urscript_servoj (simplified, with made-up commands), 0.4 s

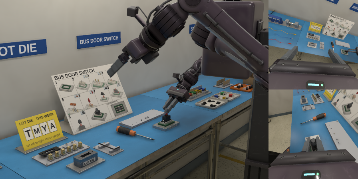R joints 68 78 -123 117 -1 11 -135, 359 -161 996, 31 73 -60, 92 -39 0, 19. L joints 113 147 -68 132 -83 33 -99, 255 462 1328, 73 -23 -64, -16 -97 16, 110. Torso joints 919. Base. Camera -199 1287 1510, 44 -86 -26, -89 -46 0
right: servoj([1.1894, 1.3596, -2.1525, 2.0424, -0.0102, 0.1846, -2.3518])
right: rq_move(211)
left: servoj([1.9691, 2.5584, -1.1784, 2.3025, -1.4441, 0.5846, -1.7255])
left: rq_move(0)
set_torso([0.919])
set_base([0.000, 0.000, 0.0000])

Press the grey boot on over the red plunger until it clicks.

right: servoj([1.0947, 1.3146, -2.1666, 1.9420, 0.1699, 0.3282, -2.3603])
right: rq_move(235)
left: servoj([1.9692, 2.5591, -1.1791, 2.3019, -1.4440, 0.5845, -1.7266])
set_base([0.000, 0.000, 0.0001])
